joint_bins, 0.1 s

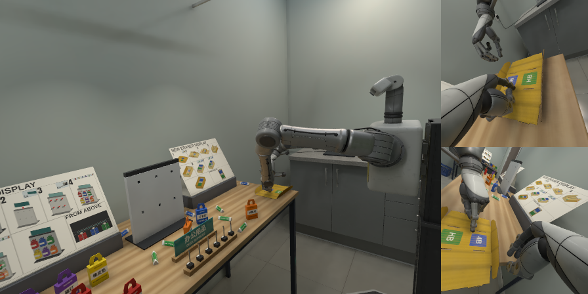R joints 59 49 -54 89 88 -50 -13, 739 -143 69, 3 16 -99, 54 83 15, 11, tips 16 35 134, 26 59 135, 7 66 135, -11 43 71. L joints 97 44 -129 102 10 -8 97, 629 44 9, 1 -1 -100, -58 82 -2, 0, tips 27 -86 102, 31 -119 131, 5 -43 70, -11 -40 63. Torso joints 706. Base. Camera 5 1235 553, 62 -76 -17, -78 -62 -7

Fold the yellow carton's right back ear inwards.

127 123 136 115 144 121 95 10 128 130 128 128 127 128 128 127 128 128 128 128 128 128 128 128 128 128 128 0 128 128 128 128 128 128 128 128 128 128 128 128 128 128 128 128
